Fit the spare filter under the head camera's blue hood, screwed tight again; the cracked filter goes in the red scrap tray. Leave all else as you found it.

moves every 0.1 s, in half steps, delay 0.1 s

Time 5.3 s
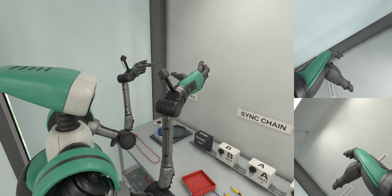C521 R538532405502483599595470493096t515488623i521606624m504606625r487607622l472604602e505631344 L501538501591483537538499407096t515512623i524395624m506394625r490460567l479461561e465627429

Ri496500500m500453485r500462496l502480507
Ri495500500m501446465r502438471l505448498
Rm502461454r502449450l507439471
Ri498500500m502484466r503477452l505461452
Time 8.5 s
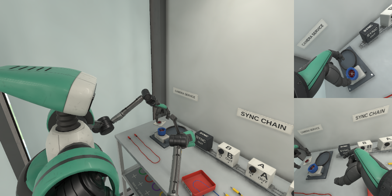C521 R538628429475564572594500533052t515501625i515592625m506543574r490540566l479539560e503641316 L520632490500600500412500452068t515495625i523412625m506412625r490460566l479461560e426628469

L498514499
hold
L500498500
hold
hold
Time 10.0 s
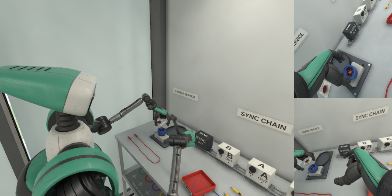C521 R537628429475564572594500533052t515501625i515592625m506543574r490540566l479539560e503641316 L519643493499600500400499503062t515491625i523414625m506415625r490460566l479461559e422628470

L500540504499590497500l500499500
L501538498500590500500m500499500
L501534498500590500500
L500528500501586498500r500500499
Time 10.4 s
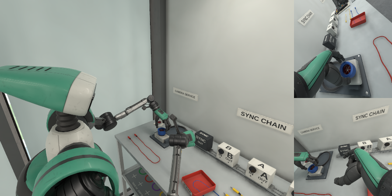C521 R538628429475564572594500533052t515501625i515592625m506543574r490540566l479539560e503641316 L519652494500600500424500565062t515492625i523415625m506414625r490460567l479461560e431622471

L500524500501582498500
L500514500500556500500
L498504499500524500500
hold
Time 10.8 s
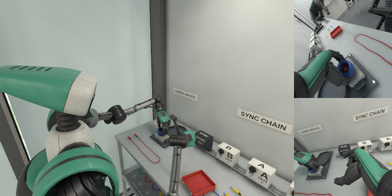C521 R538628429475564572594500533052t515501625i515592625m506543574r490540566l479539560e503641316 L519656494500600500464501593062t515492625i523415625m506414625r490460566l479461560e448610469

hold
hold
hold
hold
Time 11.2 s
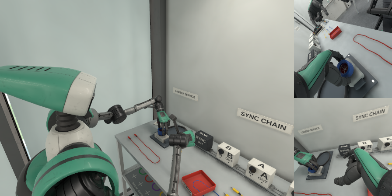C521 R538628429475564572594500533052t515501625i515592625m506543574r490540566l479539560e503641316 L519656494500600500464500593062t515492625i523415625m506414625r490460566l479461560e448609469

L500500500
hold
L500500500
hold
L500500500
Lt500498500i500504500m500504500
L500500500500498500500t500497500i500505500m500505500
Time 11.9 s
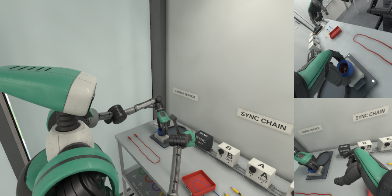C521 R538628429475564572594500533052t515501625i515592625m506543574r490540566l479539560e503641316 L519657494500600500464500593062t515492625i523415625m506414625r490460566l479461560e448609469

L500498500500496500500t500497500i500505500m500505500
Lt500496500i501500500m500505500
L499500502500498500500i500499500m500505500
L499500502500496500500t500500499i500501500m500501500
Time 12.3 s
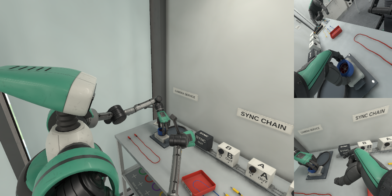C521 R538628429475564572594500533052t515501625i515592625m506543574r490540566l479539560e503641316 L519657494500600500463500593055t515489625i524418626m506420625r490460566l479461560e448610469

L500498500500490500500t501486498i499509499m500507498r500500499l500500499
L500498500500476500500t502471494i499516498m500514496r500500497l500500497
L499500502502456501500t503464491i498519497m500519494
L499500502502424501500r500500497l501499497
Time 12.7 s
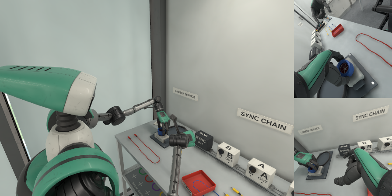C521 R538628429475564572594500533052t515501625i515592625m506543574r490540566l479539560e503641316 L519657494500600500454500589051t514486624i525420625m506421625r490460565l479461558e445613470

L499498502500398500500t508463490i497520496m499521494r500500497
L499498502501388498500r500500497l501499498
L500498500501386498500r500500497l500500498
L500498500500386500500e443544482
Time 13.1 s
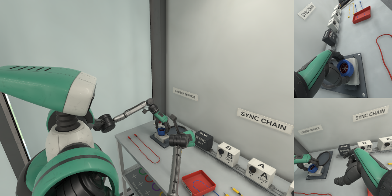C521 R538628429475564572594500533052t515501625i515592625m506543574r490540566l479539560e503641316 L519657494499600500409499541050t514486624i525421625m507422625r490460561l479459555e426627470

L501498498500388500500r500499497l500500498
L501498498500388500500
L504498498501388498500
L503498499502388501500m499518495r499499499l500499499
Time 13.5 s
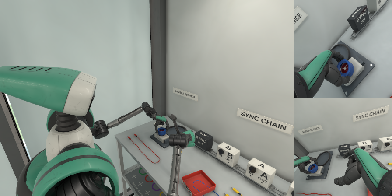C521 R537628429475564572594500533052t515501625i515592625m506543574r490540566l479539560e503641316 L518657495499600500408499460050t515487624i525421625m506423625r491459558l479459553e418635466

L503498499502388501500
L504498500502386501500
L506498501502386501500t505461489r500499499l500500499
L506500501501388503500
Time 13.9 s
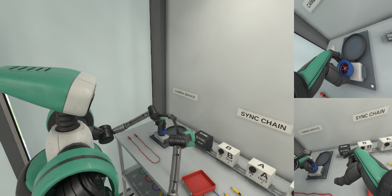C521 R537628429475564572594500533052t515501625i515592625m506543574r490540566l479539560e503641316 L518657494500600499468499405050t515488624i524422625m505424625r490458557l478458552e431638458

L506498501501392503500
L507496504502406501500e598462442
L506498506502418501500t509460489i498516497r500499500e598462419
L503498502501434503500e585454428
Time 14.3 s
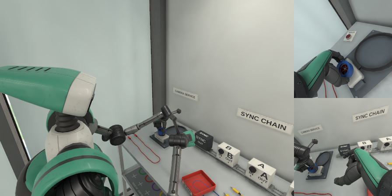C521 R537628428475564572594500533052t515501625i515592625m506543574r490540566l479539560e503641316 L518656494501600499544499410050t511488624i524424625m505424625r490458556l478459551e451633447

L504500500501464503500t513459489
hold
hold
hold
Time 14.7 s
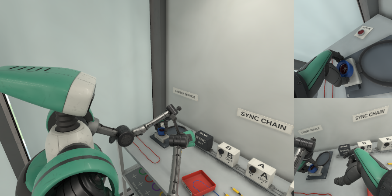C521 R537628428475564573594500533052t515501625i515592625m506543574r490540566l479539560e503641316 L518656494500600500569499428050t512488624i524423625m505423625r490457556l478459551e461628438

L502502501500500500500
hold
hold
hold
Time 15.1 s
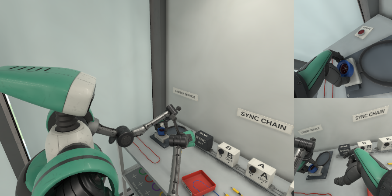C521 R538628428475564572594500533052t515501625i515592625m506543574r490540566l479539560e503641316 L518656494501600500569499428050t515488624i524423625m505424625r490457556l478459551e461628438

L504500505499502502500t507468494i498513498m500513497
L507500504499510502500t502489499i499504499m500504499
L507500504501546503500t500501500i500499500m500499500
L507500504500584500500t500501500i501499500m501499500
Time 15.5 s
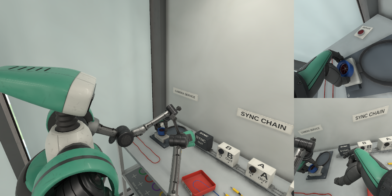C521 R537628428475564572594500533052t515501625i515592625m506543574r490540566l479539560e503641316 L518656494501600500567499426051t515489624i523422625m504424625r490457556l478459551e461628438

L503500502500602500500t501501500i501498500m501499500
L498500499500606500500t500501500i500497500m500498500e419558519
L498498496500608500500t499503499i500494500m500495500r500501501l500501501e407540549
L499500497499608502500t499502500m501494500r500500503l501502503e408522559
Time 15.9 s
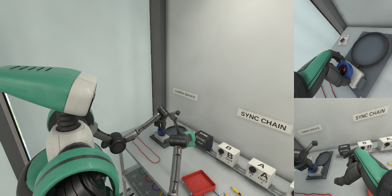C521 R538628429474564572594500533052t515501625i515592625m506543574r490540566l479539560e503641316 L519656495500600500506500400057t516493624i524420625m505421625r490457556l478459551e446641440

L499502497499608502500t499500500i500498500r500501504l501502505
L500500496500608500500t500498500r500503505e433502546
L502500497500606500500t500497500r500503504
L501500498498606499500r500502503l500500502
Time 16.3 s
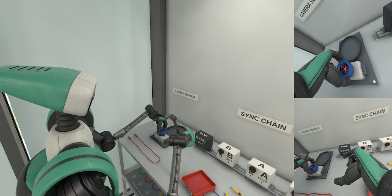C521 R538628429475564572594500533052t515501625i515592625m506543574r490540566l479539560e503641316 L519656494499600501433500426063t515494624i523416625m506416625r490459561l479461555e429644451

L500500500498606499500r500500502
L500500500498608499500t500499500r500500502l500500502
L500500500497608501500r500500502
L500500500498606499500l500500502
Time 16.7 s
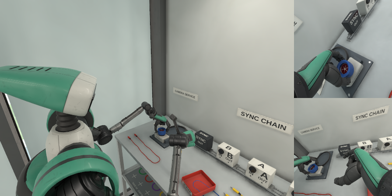C521 R538628429475564572594500533052t515501625i515592625m506543574r490540566l479539560e503641316 L519656494499600501400499494061t515492624i523416625m506416625r490460564l478461558e425638461

L500500500498606499500r500499501
L501498498498604499500
L501496498498596499500
L501498498498588499500
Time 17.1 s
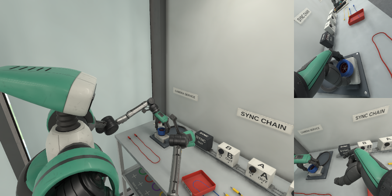C521 R538628429475564572594500533052t515501625i515592625m506543574r490540566l479539560e503641316 L519657494500600501425499567061t515491624i523416625m506416625r490460566l478461559e436625467

L500498500498566499500
L500498500500532500500
hold
hold
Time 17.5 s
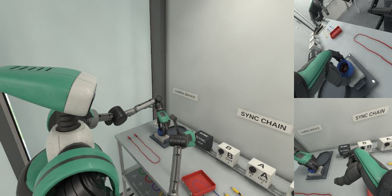C521 R538628429475564572594500533052t515501625i515592625m506543574r490540566l479539560e503641316 L519656494501600500464500593061t515491624i523416625m506416625r490460566l478461559e449611467

hold
Lt500494500i500505500m500505500
L500500500500498500500
L498500499500496500500t500495500i500501500m500505500
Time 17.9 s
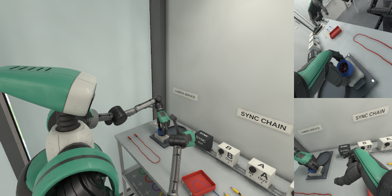C521 R538628429475564572594500533052t515501625i515592625m506543574r490540566l479539560e503641316 L519656494500600500464500593058t515490624i523417625m506417625r490460566l478461559e449611467

L498500499500490500500t500494500i500503500
L498500499500462500500t502479497i499510499m500509498r500500498l501500498
L498498499500430500500t504466492i499517498m500515496r500500497
L498498499500410500500t504466492i498517498m500515496l501499497
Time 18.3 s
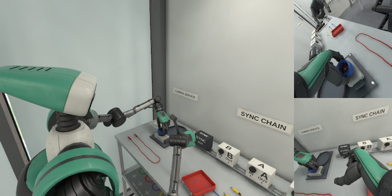C521 R538628429475564572594500533052t515501625i515592625m506543574r490540566l479539560e503641316 L519656494500600501452500588052t514487624i524419625m506420625r490460565l479461559e445616468

L498498499500396500500t504468493i498518498m500516496r500500497
L498498496500386500500t504472494i498515498m500513497r500500497l501500498e425572474
L498498496500384500500t503477496i499513499m500511498r500500497l500500498
L499500497500382500500t504482497i499510499m500508498r500500497l500500498
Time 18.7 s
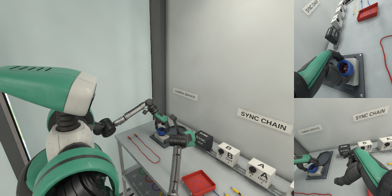C521 R538628429475564572594500533052t515501625i515592625m506543574r490540566l479539560e503641316 L519656494499600501405499532050t514486624i524420626m506421625r491460561l479460556e428632465

L500500496500382500500t504487498i499508499m500506498l500500498e488544458
L500500496500382500500t503489499i499506499m500505499r499499497l500499498
L502500497502382501500i499507499l500499498
L501498498502382501500t503485498i499509499m500507499
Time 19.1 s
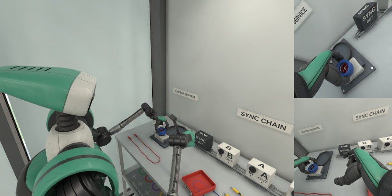C521 R537628429475564572594500533052t515501625i515592625m506543574r490540566l479539560e503641316 L518656494500600499415500447052t514486624i524419625m506420625r490460558l479460553e424642457

L501498498501382503500t503480497i499510499m500508498r500499499l500499499
L503500499501382503500t503479497i499511499m500508498r500498499l500499499
L503500499501382503500i499510499
L503500499501384503500t503480497m500507499
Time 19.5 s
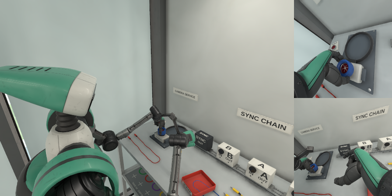C521 R537628429475564572594500533052t515501625i515592625m506543574r490540566l479539560e503641316 L518656494501600499486499401051t514487624i524421625m506422625r490458556l478458551e438642447

L503498502501386503500t504480497i499509499e602436463
L501498503501400503500e601428449
L501500498500442504500
Lt506480497i499506499m501505499
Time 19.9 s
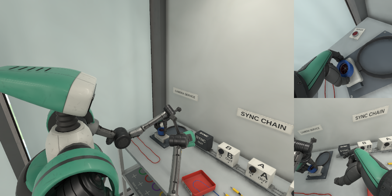C521 R538628428475564572594500533052t515501625i515592625m506543574r490540566l479539560e503641316 L518656494501600499563499422051t513488624i524422625m506422625r490457556l478458551e459630438

L502500501501498503500t505482498
hold
hold
L502500501500500500500
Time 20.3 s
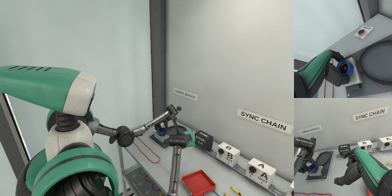C521 R537628429475564572594500533052t515501625i515592625m506543574r490540566l479539560e503641316 L518656493500600500569500428052t515487624i524421625m506422625r490457556l478458551e462628437

hold
hold
hold
L502500501499502502500t503485498i499506499m500505499
L501500503499510502500t501494500i500502500m500502500
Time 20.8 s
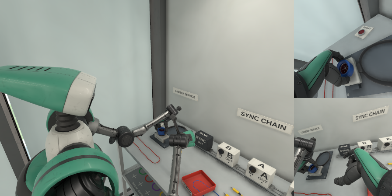C521 R538628429475564572594500533052t515501625i515592625m506543574r490540566l479539560e503641316 L518656493500600500569500428052t515487624i524420625m506421625r490457556l478458551e462628437

L501500503500546500500t500501500i500499500m500499500e462536512
L501500503500584500500t500501500i500499500
L502500501499604502500t500501500i500498500m500498500
L500498500500608500500t500501500i500497500m500497500e417556525
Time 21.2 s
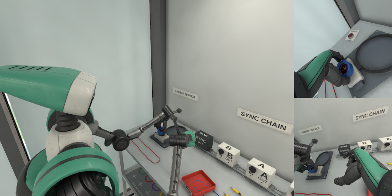C521 R538628429475564572594500533052t515501625i515592625m506543574r490540566l479539560e503641316 L518656494500600500535500406055t515490624i524419625m506420625r490457556l478458551e454635438

L500498500500608500500t500502500i500497500m500496500e408540548
L501500498500608500500t500502500
L501500498500608500500m500499500
L501500498500608500500t499500500m500499500r500500503l501502502e435502542
